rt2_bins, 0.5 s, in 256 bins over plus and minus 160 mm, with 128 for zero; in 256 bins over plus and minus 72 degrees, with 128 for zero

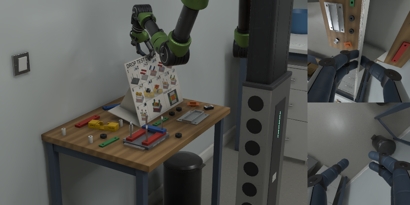R 157 -673 212, 0 0 -100, 69 72 0, 37, tips 0 -28 145, 12 27 147, -12 27 147. L 521 -127 280, -27 -30 -91, 96 1 -29, 0, tips 0 7 144, 12 -6 146, -12 -6 146. Base. Camera -692 1766 848, 50 -80 -34, -85 -53 0

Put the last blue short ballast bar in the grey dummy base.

0 128 128 128 128 128 128 180 128 128 128 128 128 128 128 128 128 102 128 145 128 117 128 255 128 128 128 128 128 128 128 128 128 128 128 128
